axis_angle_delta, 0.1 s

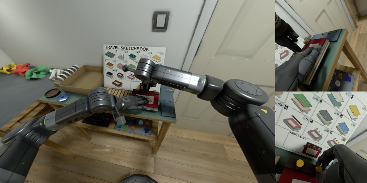R 596 -13 877, 1 4 -100, 93 -36 -1, 8, tips 10 34 123, 24 59 125, 5 56 124, -10 42 56, -22 42 51. L 454 55 832, 9 -8 -99, -67 73 -12, 30, tips 56 -104 75, 27 -143 96, 4 -153 102, -18 -145 98, -40 -123 85. Base. Head 4 33. Camera 172 7 1257, 73 6 -68, 7 -100 -1

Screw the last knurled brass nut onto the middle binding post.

right position: 0.0 0.1 0.0; rotation: -0.04 -0.01 1.00 2.9; gripper: 0.0; thumb: 1.2 2.0 -0.7; index: -0.3 -1.1 -0.3; middle: 0.0 -0.6 -0.3; ring: 0.0 0.1 0.0; little: 0.1 0.0 0.0
left position: -0.2 0.3 -1.0; rotation: 0.64 0.77 0.03 3.8; gripper: 1.5; thumb: 0.0 0.0 0.0; index: 0.0 0.0 0.0; middle: 0.1 2.3 1.9; ring: 0.0 0.1 0.1; little: 0.0 0.1 0.1
base: 0.0 0.0 0.0
